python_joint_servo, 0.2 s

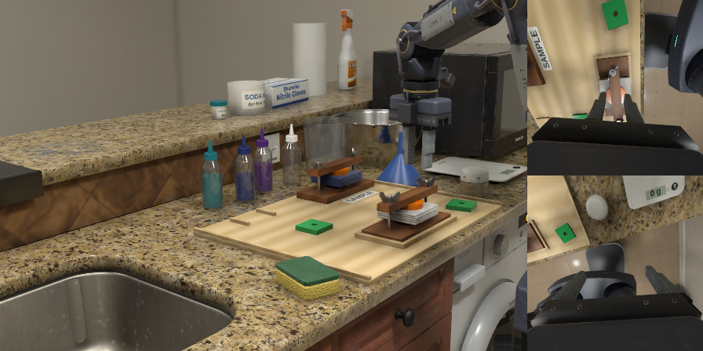R joints -29 0 3 106 -17 86 35, 314 -140 1125, 0 0 -100, 0 -100 0, 110. L joints -17 7 -2 108 -20 71 -68, 375 191 1053, 1 0 -100, -100 1 -1, 32. Torso joints 504. Base. Camera -446 1192 1347, 77 -59 -24, -61 -79 -2
right.servo_j([-0.508, -0.005, 0.051, 1.845, -0.295, 1.497, 0.611])
right.gripper.move(0.110)
left.servo_j([-0.294, 0.118, -0.030, 1.882, -0.351, 1.246, -1.184])
left.gripper.move(0.032)
torso.move(0.504)
base.move(0.000, 0.000, 0.000)

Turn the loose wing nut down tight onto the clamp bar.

left.servo_j([-0.289, 0.092, -0.071, 1.895, -0.354, 1.245, -0.801])
